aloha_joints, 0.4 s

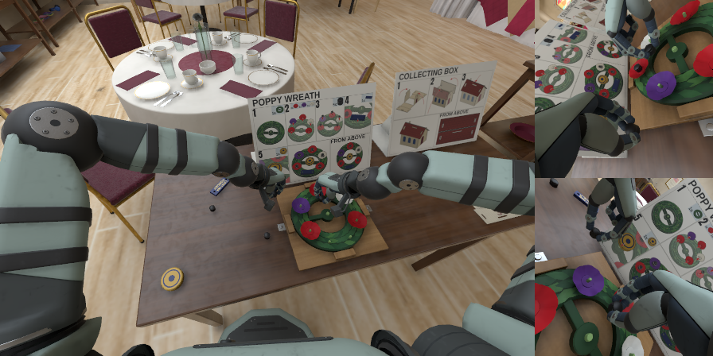R joints 119 57 54 126 42 17 -53, 461 -185 78, 0 2 -100, 90 44 0, 11, tips 12 27 105, 20 50 106, 5 51 105, -8 35 48. L joints 117 11 53 105 27 9 -44, 489 -43 73, 1 0 -100, -68 73 0, 12, tips 13 -27 104, 20 -52 105, 5 -52 105, -8 -35 49. Torso joints 678. Base. Camera 130 -5 604, 62 -3 -79, -5 -100 0
[2.045, 0.195, 0.918, 1.825, 0.472, 0.151, -0.776, 0.15, 0.013, -0.027, 0.104, 0.020, -0.052, 0.105, 0.005, -0.052, 0.105, -0.008, -0.035, 0.049, 2.075, 0.994, 0.945, 2.206, 0.739, 0.297, -0.931, 0.14, 0.012, 0.027, 0.105, 0.020, 0.050, 0.106, 0.005, 0.051, 0.105, -0.008, 0.035, 0.048, 0.678, 0.000, 0.000, 0.000]

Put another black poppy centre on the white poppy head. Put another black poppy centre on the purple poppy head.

[2.004, -0.008, 1.014, 1.738, 0.567, 0.191, -0.636, 0.00, 0.013, -0.034, 0.102, 0.020, -0.048, 0.104, 0.005, -0.049, 0.104, -0.008, -0.035, 0.049, 2.089, 1.134, 0.892, 2.109, 0.773, 0.318, -0.942, 0.00, 0.013, 0.035, 0.102, 0.019, 0.045, 0.104, 0.005, 0.048, 0.104, -0.008, 0.034, 0.049, 0.678, 0.000, 0.000, 0.000]
